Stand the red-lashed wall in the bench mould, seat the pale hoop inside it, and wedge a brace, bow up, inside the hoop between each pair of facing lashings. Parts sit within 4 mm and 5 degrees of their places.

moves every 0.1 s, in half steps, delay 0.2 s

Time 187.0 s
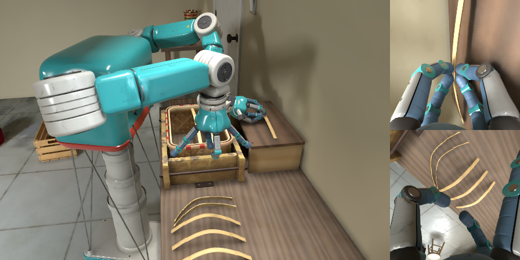C529 R505598401500600500517500402021t500483611i592500612m500517611r405500610e445544360 L556618493593536510482566427011t500512622i513500623m500488623r489500623e510550542

Li501500500r497500499
hold
Lt500501501r498500500
hold
hold
hold
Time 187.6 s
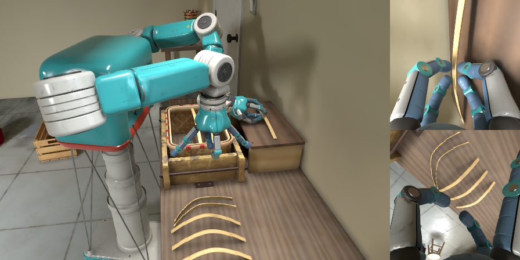C529 R505598401500600500517500402021t500483611i592500612m500517611r405500610e445544360 L556618493593536510482566427017t500515623i516500623m500485623r484500624e510550542

L493496500
L488496499
L486496499
L484496498
L482494497
L481492498
L480490500
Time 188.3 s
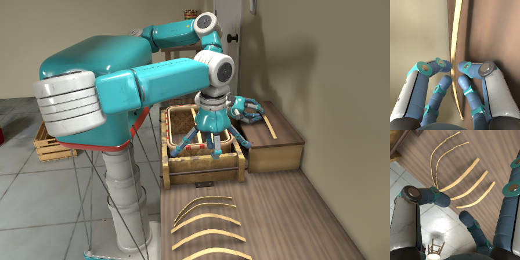C529 R505598401500600500517500402021t500483611i592500612m500517611r405500610e445544360 L553618493593536510482566427017t500515623i516500623m500485623r484500624e509550541

L478484499
L478468499
L480456497499500504500
L486460499498500516500
L493474500498500526500
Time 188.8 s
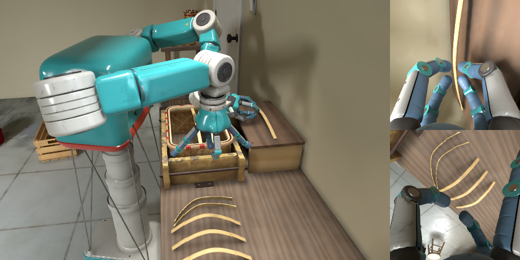C529 R505598401500600500517500402021t500483611i592500612m500517611r405500610e445544360 L548613492593536510482566427017t500515623i516500623m500485623r484500624e508545542

L500480500497500530500
L500480500496498535500
L499478502496498535500
L499480502496500535500
L500480500496500535500
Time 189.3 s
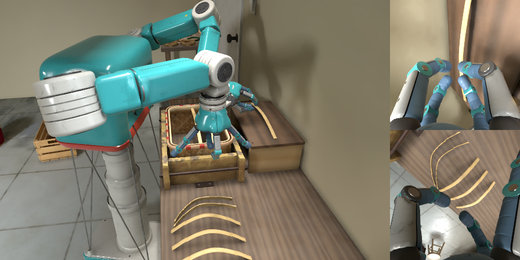C529 R505598401500600500517500402021t500483611i592500612m500517611r405500610e445544360 L547606492578562509464556425017t500515623i516500623m500485623r484500624e508538551

L500480500496500535500
L499480502496500535500
L499480502496500535500
L499482502496500535500
L500482500495500534500
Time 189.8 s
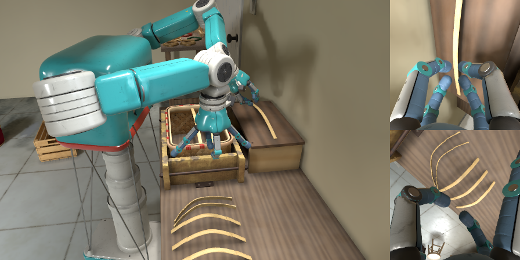C529 R505598401500600500517500402021t500483611i592500612m500517611r405500610e445544360 L546602492553585506448538424017t500515623i516500623m500485623r484500624e509537558

L500482500498500533500
L499480502498500533500
L500480500496500535500
L500482500496500535500
L499486502497500530500
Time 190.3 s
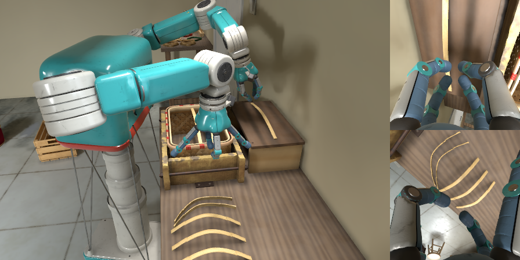C529 R505598401500600500517500402021t500483611i592500612m500517611r405500610e445544360 L545598492526597503439518423017t500515623i516500623m500485623r484500624e510540560

L499486502496500525500
L497490500497500518500
L498492499499500512500
L500494500
hold
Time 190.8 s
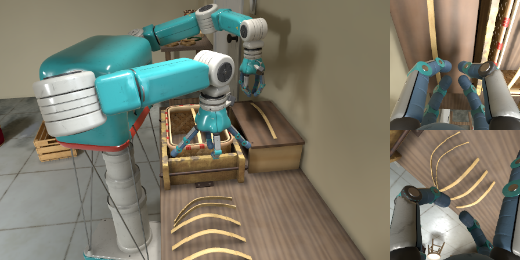C529 R505598401500600500517500402021t500483611i592500612m500517611r405500610e445544360 L545596492502600499437501422017t500515623i516500623m500485623r484500624e511544557

hold
Lt500501500
Lt500509503i511500504m500492503r488500503
Lt500527506i535500506m500473506r462500505
Lt500545503i565500495m500455503r435500494
Lt500545497i565500485m500452497r436500485
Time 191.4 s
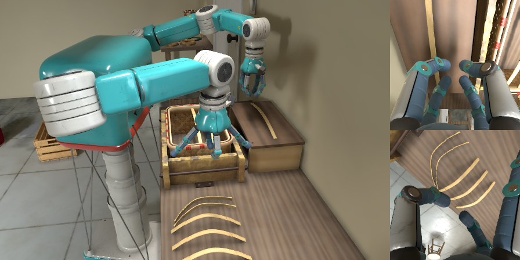C529 R505598401500600500517500402021t500483611i592500612m500517611r405500610e445544360 L545595492500600499437500422035t500525627i527500627m500476626r472500627e511544557

Lt500531494m500465494
Lt500517495i520500488
Lt500507498i508500494r491500493
Li506500495r493500494
L497496500t500495500i506500495m500504500
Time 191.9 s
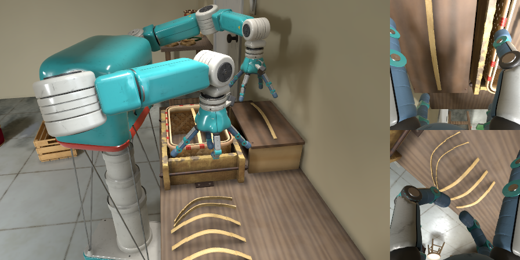C529 R505598401500600500517500402021t500483611i592500612m500517611r405500610e445544360 L545595492500600499437500422126t500573623i590500613m500428623r409500613e511544557

L497492500500504500500t500487500m500512500
L499488502500510500500m500512500
L500488500500518500500t500490499m500511499
L502488501500522500500t500493500m500511500
L502492501500528500500t500495500m500511500
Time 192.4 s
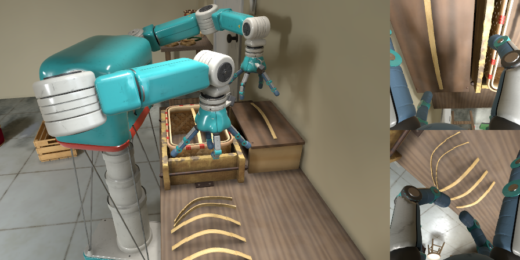C529 R505598401500600500517500402021t500483611i592500612m500517611r405500610e445544360 L545594492500600499431500427106t500560623i596500609m500441623r404500609e511544557

L503496500500532500500t500495500m500512500
L504502501501534498500t500494500m500512499
L504506501501534498500t500493500m500512495
L502512501500534500500t500492500m500512491
L502518501500534500500t500492499m500512489
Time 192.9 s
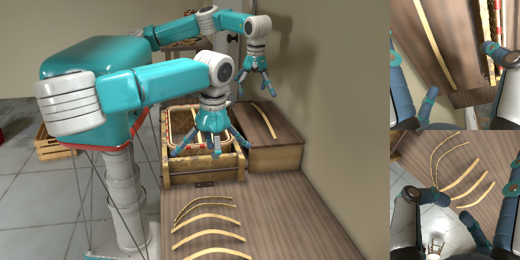C529 R505598401500600500517500402021t500483611i592500612m500517611r405500610e445544360 L547594492501600500413500451079t500550623i596500609m500458622r404500609e511545556

L504524501500534500500t500492497m500511492
L504528501500532500500t500491494m500511496
L502532501500528500500t500490492m500511499
L499534502500524500500t500488491m500510500
L500530500500518500500t500490494m500505500
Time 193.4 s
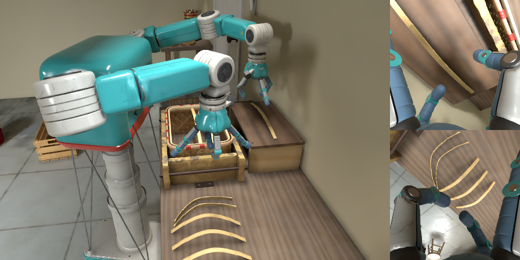C529 R505598401500600500517500402021t500483611i592500612m500517611r405500610e445544360 L548602492500600500402500480047t500536618i596500609m500476611r404500609e513550556

L500522500500512500500t500492497m500504500
L499510502t500494499
Lt500495499
Lt500494500
Lt500497499m500503499r501500501
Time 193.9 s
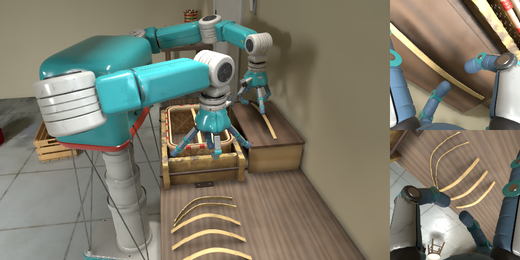C529 R505598401500600500517500402021t500483611i592500612m500517611r405500610e445544360 L548607492500600500401500489028t500523611i596500609m500482611r404500609e513553556

L500498500t500497500m500501500r499500500
L512506501t500499499m500502499r500500501
L523516502500502500500i498500501r503500502
L536526502t500498500i500500499m500499500r501500500
L543534502500502500500i501500499r499500499
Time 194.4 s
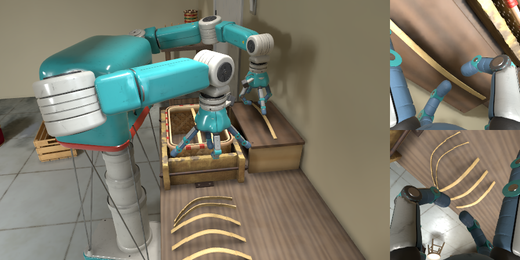C529 R505598401500600500517500402021t500483611i592500612m500517611r405500610e445544360 L551609493500600500401500490022t500519611i596500609m500484611r405500610e514554555

L530534503
L513530502
L502514501
L497502500
hold
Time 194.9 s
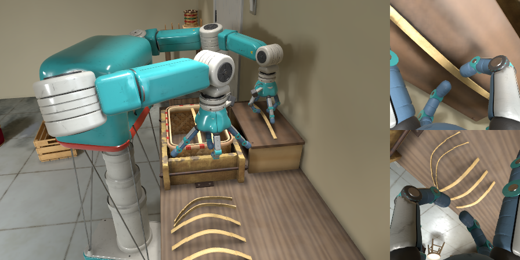C529 R505598401500600500517500402021t500483611i592500612m500517611r405500610e445544360 L558617493500600500400500490021t500518611i597500608m500483611r404500608e514560551

hold
L497502500
L496504502t500496500m500504500
L499504502t500495500m500505500
L499502502m500505500
Lt500496500m500505500
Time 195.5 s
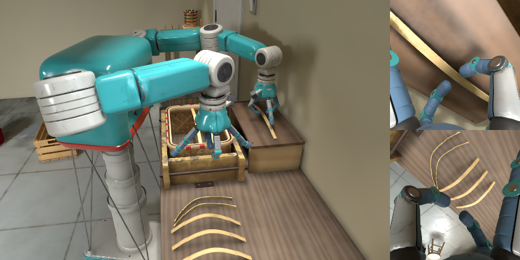C529 R505598401500600500517500402021t500483611i592500612m500517611r405500610e445544360 L558619493500600500400500490016t500515611i597500608m500485611r404500608e514561551

L497498500t500496500m500505500
Lt500496500m500505500
Lt500500499m500501499
Lt500498498i498500502m500504497r502500502
Lt500497497i495500504m500505495r505500504
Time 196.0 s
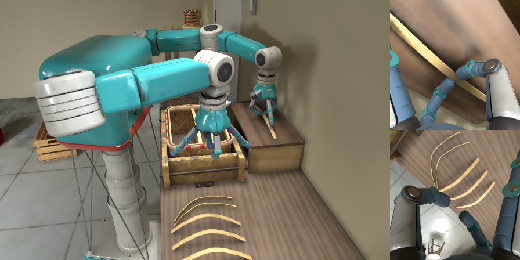C529 R505598401500600500517500402021t500483611i592500612m500517611r405500610e445544360 L558619493500600500400500490007t500511611i597500608m500490612r404500608e514561551

L498496499i495500504r505500504
L497484500i495500504m500505497r505500504
L491468498i495500504r505500504
L470460497i495500504m500504498r505500504
L444458495i494500504r506500504
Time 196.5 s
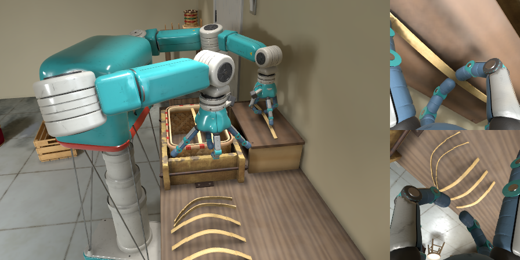C529 R505598401500600500517500402021t500483611i592500612m500517611r405500610e445544360 L556615493500600500400500490006t500511610i590500614m500491610r411500614e514559552

L419464494503500500500i494500504r506500504e500462530
L404472491e498464526
L396478489i496500503m500505497r504500502e498472523
L396482489502500501500e495474516
L397486490t500497498i498500501r503500502
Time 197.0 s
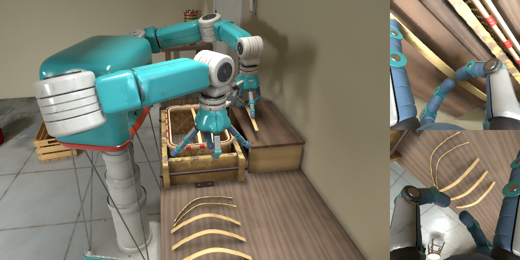C529 R505598401500600500517500402021t500483611i592500612m500517611r405500610e445544360 L535608491500600501400501490006t500511610i585500617m500491611r416500618e513550560

L394490491i501500500r505500502
L394492491502500501500
L396496489i498500501r504500502
L397502487502500501500
L398506489
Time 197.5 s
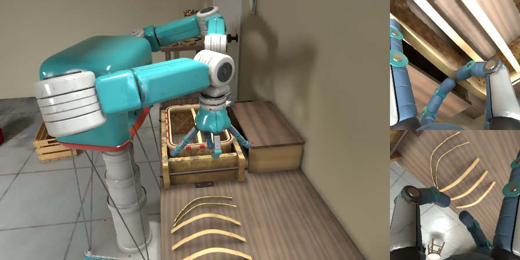C529 R505598401500600500517500402021t500483611i592500612m500517611r405500610e445544360 L504607488500600503400501490006t500511611i585500617m500491611r418500619e512545559

L409510491502500501500e492490467
L425514493i497500502e492494467
L451518496502500501500e496504475
L472518497e499508484
L487512500
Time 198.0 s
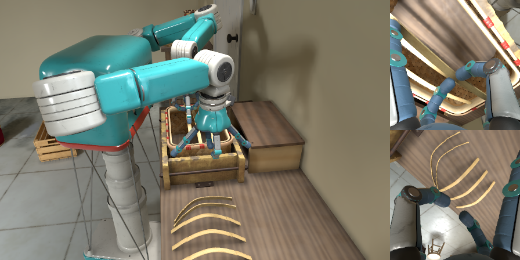C529 R505598401500600500517500402021t500483611i592500612m500517611r405500610e445544360 L485610486500600504400500490006t500511611i585500617m500491611r418500619e510543551

hold
hold
L500496500
L500498500
L500506500504500495500
L500516500504498491500
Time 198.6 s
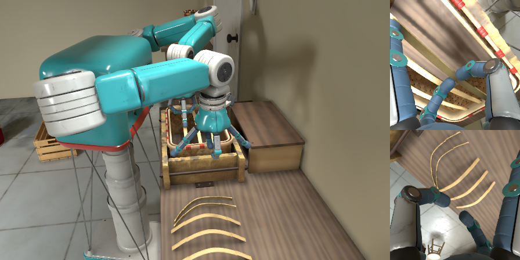C529 R505598401500600500517500402021t500483611i592500612m500517611r405500610e445544360 L484612486500600504400500490006t500511611i585500617m500491611r418500619e510544550

L500516497
L499512494
L501506488
L501502486498500499500
L498502489494500498500
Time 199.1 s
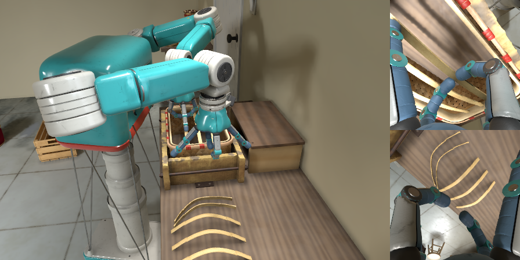C529 R505598401500600500517500402021t500483611i592500612m500517611r405500610e445544360 L485616485503600507401504489006t500511611i585500617m500491611r418500619e510545546

L498504493491500498500
L498506499490500500500
L499506502
L499502504
L498500506
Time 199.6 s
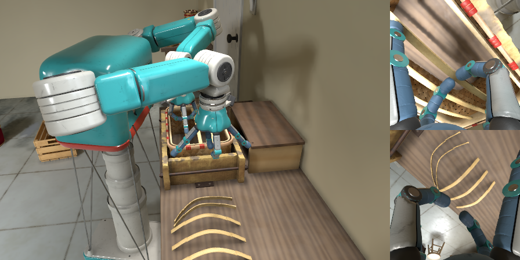C529 R505598401500600500517500402021t500483611i592500612m500517611r405500610e445544360 L485618483504600501401504489007t500511611i583500619m500491611r416500618e510546547

hold
hold
hold
L499498504
L498498506
hold
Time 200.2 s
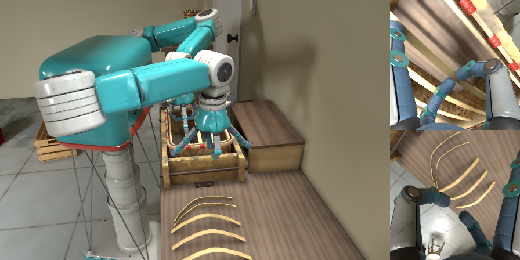C529 R505598401500600500517500402021t500483611i592500612m500517611r405500610e445544360 L485618484504600501401504489007t500511611i583500619m500491611r417500618e511546548

hold
hold
Lt500498499m500503498r502500501
Lt500500499m500501500r500500501
Lt500502500m500498500r500500501
Lt500503500m500497500r501500500
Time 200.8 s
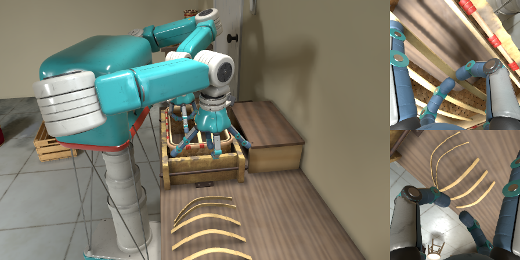C529 R505598401500600500517500402021t500483611i592500612m500517611r405500610e445544360 L485618485504600501401504489007t500511611i583500619m500491611r416500618e511546549

Lt500504500m500495500r501500500
Lt500505500i503500498m500493500r498500498
Li508500494r489500492
Li510500493r490500492
Li510500493r488500490
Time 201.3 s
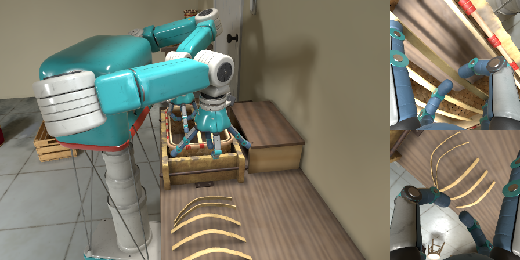C529 R505598401500600500517500402021t500483611i592500612m500517611r405500610e445544360 L485618485504600501401504489019t500517611i585500617m500484611r416500618e511546549

Lr493500494
Li503500497
Li503500498
Li503500497
hold
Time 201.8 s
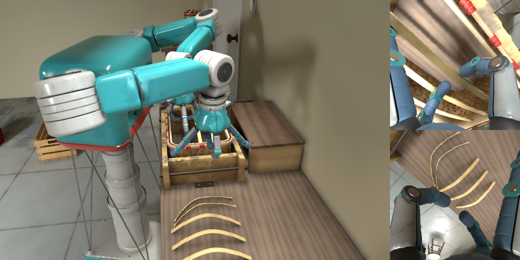C529 R505598401500600500517500402021t500483611i592500612m500517611r405500610e445544360 L485618485504600501401504489021t500517611i594500611m500483611r404500609e511546549

Li501500499
R497494500 L498490499
R497490500 L499474502
R492494501500502500500 L501460516
R487502500500504500500 L506450539
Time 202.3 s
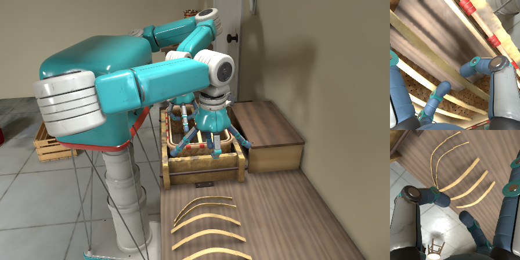C529 R505597401500600500517500402021t500483611i592500612m500517611r405500610e445544360 L485616485504600501401504489021t500517611i596500609m500483611r404500609e510545549

R484510501500504500500 L511450566
R483518502500504500500 L515456586
R483524502500504500500 L515466599500500503500e493478610
R486530502500504500500 L517470603e485484616
R490536500 L517472603
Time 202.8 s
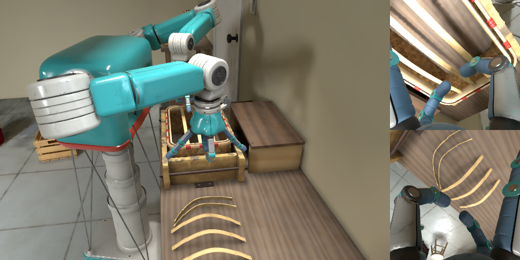C529 R501601401500600500514500401021t500483611i592500612m500517611r405500610e443545359 L488604503504600500401504489021t500517611i596500609m500483611r404500609e510538571

R493542500500502500500 L516476605
R494544501 L516478605
R496546502 L516480605502500501500
R497546500 L519480604e431502615
R498544499 L519482604e418502609
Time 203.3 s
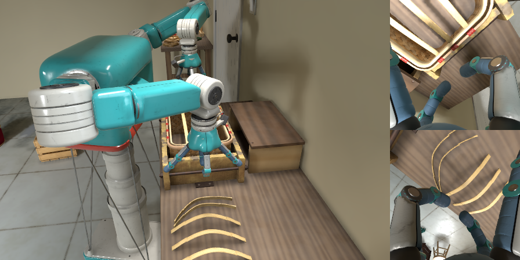C529 R500613401500600500512500401021t500483611i592500612m500517611r405500610e443549358 L493598532503600500401503489021t500517611i596500609m500483611r404500609e499539604

R498540499 L518484606500500503500e410510600
R499536502 L518486606e404512588
R499532502 L518488606
R498528499 L518492606
R498524499 L517496600
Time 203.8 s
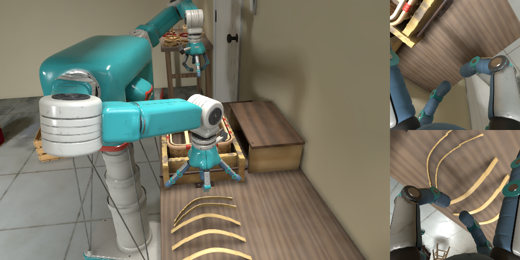C529 R500625401500600500512500401021t500483611i592500612m500517611r405500610e445553358 L498595561501600500401501489021t500517611i596500609m500483611r404500609e473541630

R499518502 L515502589502500501500
R500514500 L511508568
R498510499 L508514543
R498506499 L503512522
hold
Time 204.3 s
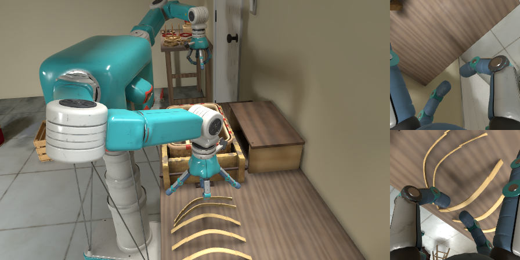C529 R500630401500600500512500401021t500483611i592500612m500517611r405500610e446555358 L502597582500600500401500489021t500517611i596500609m500483611r404500609e455543638

L499500502500500500500
L500498500
hold
R499502494500502497500
R499510482499502494500
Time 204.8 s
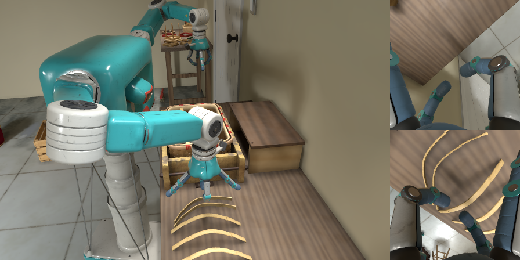C529 R500630401500600500512500401021t500483611i592500612m500517611r405500610e446556358 L502598583500600500401500489021t500517611i596500609m500483611r404500609e454543638

R500520467502500491500
R499530454501500488500
R498534459501500488500
R498532479
R499522494e504504501
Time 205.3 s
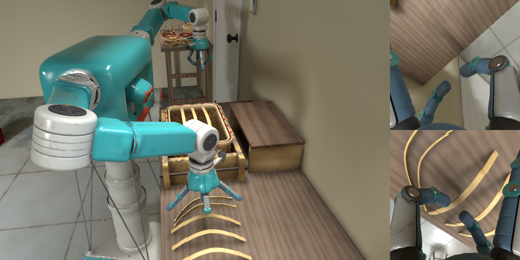C529 R500637392508600501512500401021t500483611i592500612m500517611r405500610e440557355 L502598583500600500401500489021t500517611i596500609m500483611r404500609e454543638

R500510500
hold
hold
hold
R498504499502500491500
R498508499502500484500t500504500m500496500
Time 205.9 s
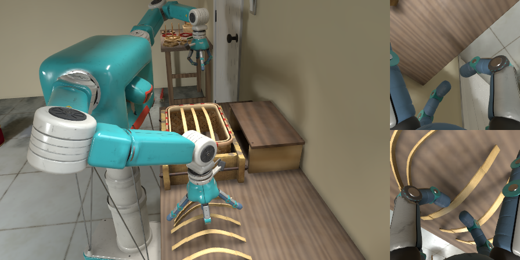C529 R500641392509600501512500401021t500483611i592500612m500517611r405500610e440558355 L502598583500600500401500489021t500517611i596500609m500483611r404500609e454543638

R496508499500500487500t500505500m500495500
R497504500500500493500t500505500m500495500
Rt500504500m500495500
R500498500t500504500m500495500
Rt500505500m500495500
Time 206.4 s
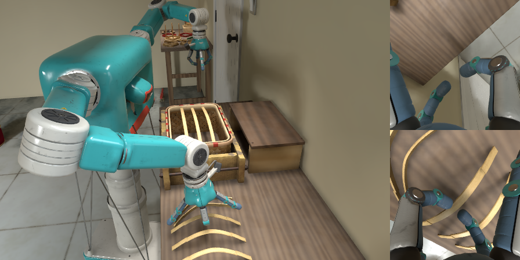C529 R500643392517598502512500401012t500488611i592500612m500513611r405500610e437558354 L502598583500600500401500489021t500517611i596500609m500483611r404500609e454543638

R500498500t500501499m500497498
Rt500502497i503500498m500494495r501500500
Ri501500499r502500502
Rt500505497i499500500m500494496r502500502
Ri498500501m500495497r501500501
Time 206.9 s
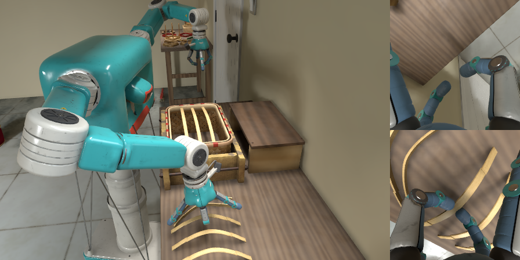C529 R500643392517598502512500401006t500490611i593500611m500510611r406500611e437558354 L502598583500600500401500489021t500517611i596500609m500483611r404500609e454543638

R500490500i496500503r501500501
R500476500i496500503m500493496
R499458504i495500503m500492495r502500502
R497438510t500505497i494500504m500491495r503500502
R497426528499500502500
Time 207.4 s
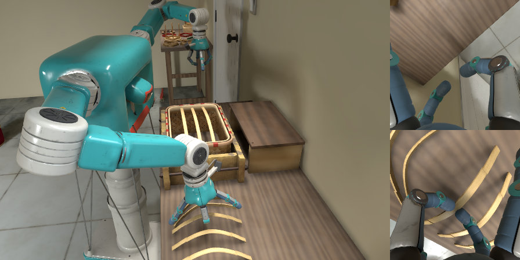C529 R501640392517598502512500401006t500491611i589500614m500510611r409500613e436556354 L502598583500600500401500489021t500517611i596500609m500483611r404500609e454543638

R498428553498500506500t500506495i496500503m500490493r503500502
R497432573500500507500t500507495i494500503m500489492r505500504
R496440585501502506500e550482520
R493448590501502506500i495500503r505500503e558480526
R493452592499500504500i496500502r502500501
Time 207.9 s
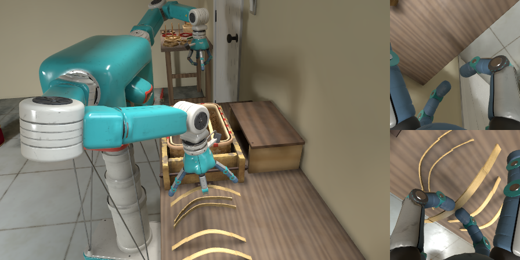C529 R500621405514599501512500401005t500491611i581500619m500510611r414500616e442551357 L502598583500600500401500489021t500517611i596500609m500483611r404500609e454543638

R495456594499500504500
R496460595501500506500r502500501
R495462596501500506500
R494464598499500504500r503500502e574478561
R494466598499500504500e571476569
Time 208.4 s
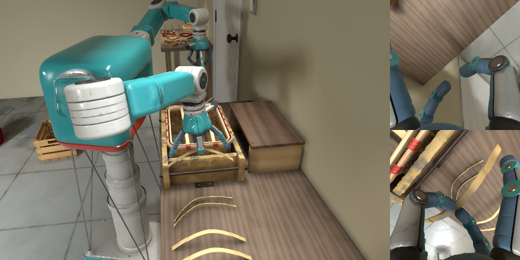C529 R498610430509600501511500401005t500491611i576500621m500510611r418500619e461547368 L502598583500600500401500489021t500517611i596500609m500483611r404500609e454543638

R494470598501500506500e568480576
R494474598501500506500e563482583
R495478599499500504500i499500500r499500499
R494482601499500504500
R493486602501500506500
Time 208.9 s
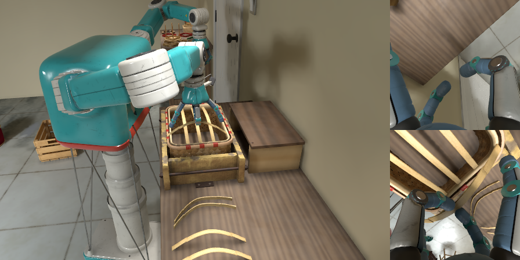C529 R496602457504600500511500401005t500491611i576500621m500510611r420500620e479541390 L502598583500600500401500489021t500517611i596500609m500483611r404500609e454543638

R493496592501500506500r502500501
R495510579501500506500
R497518558499500504500
R498522533500500503500
R498516516
